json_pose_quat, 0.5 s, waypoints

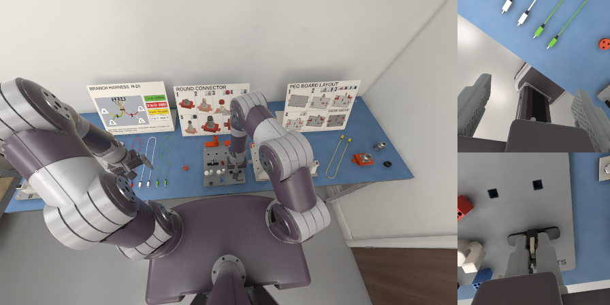R 362 -77 34, 0 0 -100, -1 -100 0, 11. L 306 345 226, 0 0 -100, 45 -89 0, 94. Base. Camera 8 -5 871, 49 -5 -87, -9 -100 0
{"right": {"position": [0.362, -0.077, 0.034], "rotation": [0.000, 1.000, -0.003, 0.002], "gripper": 0.011}, "left": {"position": [0.306, 0.345, 0.226], "rotation": [0.000, 0.973, 0.230, 0.000], "gripper": 0.094}, "base": [0.000, 0.000, 0.000]}

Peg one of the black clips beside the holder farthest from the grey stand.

{"right": {"position": [0.364, -0.087, 0.059], "gripper": 0.000}}
